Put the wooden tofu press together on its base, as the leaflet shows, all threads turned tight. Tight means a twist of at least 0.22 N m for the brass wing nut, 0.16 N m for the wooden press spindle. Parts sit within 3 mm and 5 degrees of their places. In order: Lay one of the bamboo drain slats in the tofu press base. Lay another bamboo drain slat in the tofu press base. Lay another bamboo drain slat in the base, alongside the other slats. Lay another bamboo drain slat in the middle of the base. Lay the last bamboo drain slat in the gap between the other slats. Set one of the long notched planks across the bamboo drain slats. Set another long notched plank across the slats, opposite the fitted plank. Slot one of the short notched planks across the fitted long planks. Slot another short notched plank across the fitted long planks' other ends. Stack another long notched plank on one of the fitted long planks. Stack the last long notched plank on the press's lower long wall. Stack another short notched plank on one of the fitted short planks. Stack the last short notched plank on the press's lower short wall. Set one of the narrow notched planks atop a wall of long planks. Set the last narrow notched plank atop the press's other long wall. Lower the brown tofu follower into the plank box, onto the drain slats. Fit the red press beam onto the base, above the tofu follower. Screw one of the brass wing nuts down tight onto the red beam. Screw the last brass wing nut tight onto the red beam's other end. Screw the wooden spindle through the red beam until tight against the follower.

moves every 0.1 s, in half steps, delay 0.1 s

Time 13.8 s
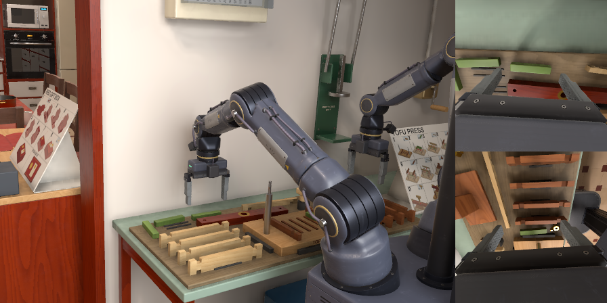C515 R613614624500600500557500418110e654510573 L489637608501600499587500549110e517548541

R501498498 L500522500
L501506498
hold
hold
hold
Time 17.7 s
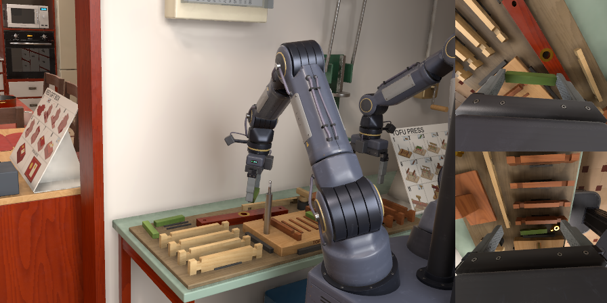C515 R613613624500600500557500418110e654510573 L529619591492600501508500600095e545517526

L612466451498418506500
L607474452497424505500e571476474
L584504461498438503500e552490493
R499498497e505502503 L558538473498456503500
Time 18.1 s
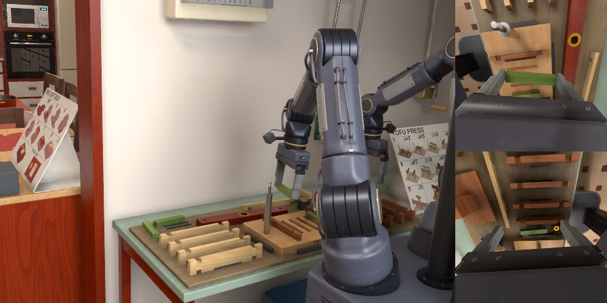C515 R613613624500600500557500418110e653510573 L551616581489599494453500588095e560511521

L532568483499474502500
L513580491
L502566497
L499542497
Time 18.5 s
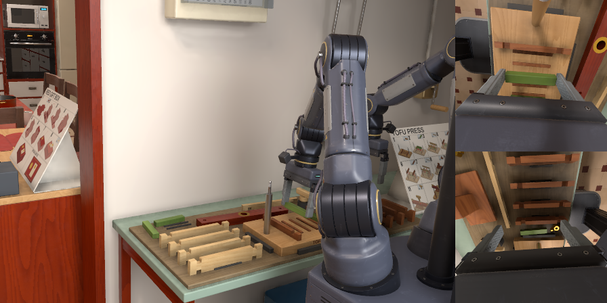C515 R613613624500600500557500418110e654511574 L554630580489599493446500584095e564516529

L499524497
L499516497
L501508498
hold
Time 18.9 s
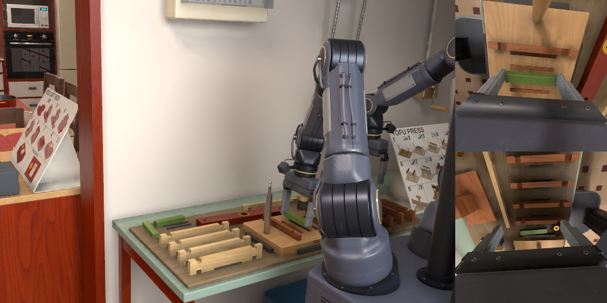C515 R613613624500600500557500418110e654510573 L554634580489599493446500584095e565517531

hold
L498498499
hold
hold
L499500497
L497500498
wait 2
